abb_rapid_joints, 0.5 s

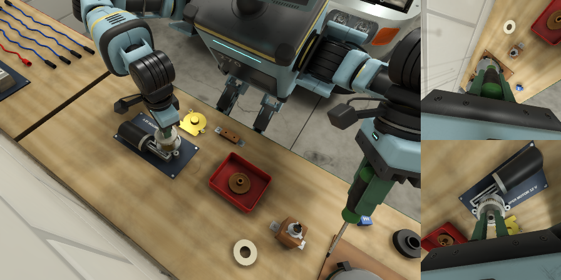R joints 143 17 -98 95 -71 87 -83, 487 -29 952, 1 -1 -100, -36 -93 1, 17. L joints 161 65 -88 106 89 -109 146, 488 407 1142, 43 20 -88, -83 -28 -48, 29. Torso joints 322. Base. Camera 725 272 1494, -45 -28 -85, -57 82 3
T_ROB_R: MoveAbsJ [143.3,16.7,-97.8,94.9,-70.9,87.3,-82.6], vmax, fine, tool0;
T_ROB_R: g_MoveTo 17.5;
T_ROB_L: MoveAbsJ [161.1,65.3,-87.9,106.1,89.4,-108.8,146.1], vmax, fine, tool0;
T_ROB_L: g_MoveTo 29.2;
Set_torso [322.5];
Set_base [0.0,0.0,0.0];

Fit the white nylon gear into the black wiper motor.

T_ROB_R: MoveAbsJ [140.6,16.8,-99.3,96.2,-73.8,84.8,-81.7], vmax, fine, tool0;
T_ROB_R: g_MoveTo 0.5;
T_ROB_L: g_MoveTo 0.4;
